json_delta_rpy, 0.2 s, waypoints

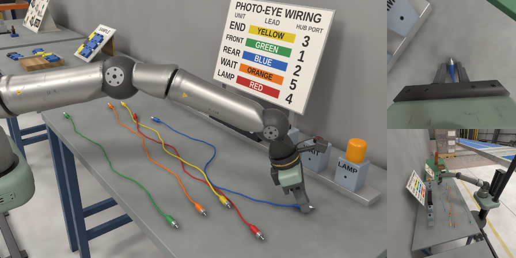R 642 -554 17, 29 -33 -90, -75 -66 0, 27. Base. Camera -7 -968 573, 54 72 -44, 80 -60 0

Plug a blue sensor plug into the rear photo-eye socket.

{"arm": {"position": {"x": 0.0, "y": 0.1, "z": 0.0}, "grip": 0.01}, "base": {"forward": 0.0, "left": 0.1, "turn_left": 0.0}}
